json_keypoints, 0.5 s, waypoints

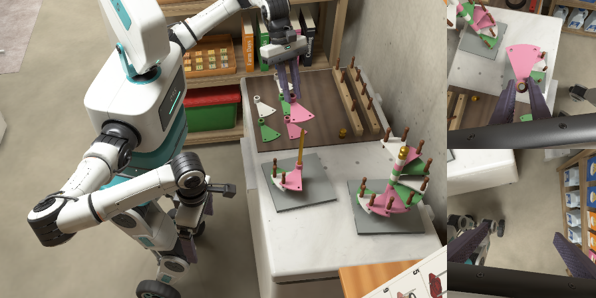R 338 -380 254, 0 0 -100, 0 -100 0, 128. L 488 91 320, 27 -33 -90, -77 -64 1, 23. Base. Camera 603 -910 1248, -21 62 -76, 96 26 -6
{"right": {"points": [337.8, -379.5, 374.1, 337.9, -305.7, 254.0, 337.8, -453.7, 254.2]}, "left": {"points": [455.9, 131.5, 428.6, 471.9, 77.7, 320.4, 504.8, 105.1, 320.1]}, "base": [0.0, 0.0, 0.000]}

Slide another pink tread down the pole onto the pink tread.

{"right": {"points": [338.1, -379.7, 374.2, 338.1, -305.6, 254.2, 338.0, -453.6, 254.2]}, "left": {"points": [501.0, 59.7, 411.9, 517.6, 6.8, 304.1, 545.5, 26.9, 304.0]}}
